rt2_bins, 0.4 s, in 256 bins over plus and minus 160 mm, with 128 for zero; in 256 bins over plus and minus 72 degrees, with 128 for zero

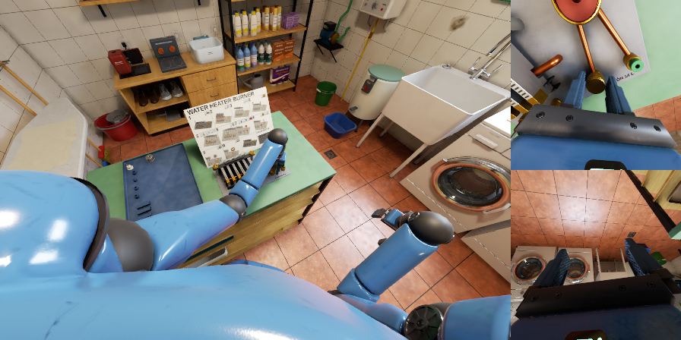R 389 -410 996, 37 -23 -90, 53 85 1, 94. L 585 40 910, 0 0 -100, 2 -100 0, 36. Base. Camera 100 16 1607, 55 13 -82, 23 -97 0

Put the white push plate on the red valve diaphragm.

0 128 128 128 128 128 128 0 128 133 156 128 126 130 157 128 128 128
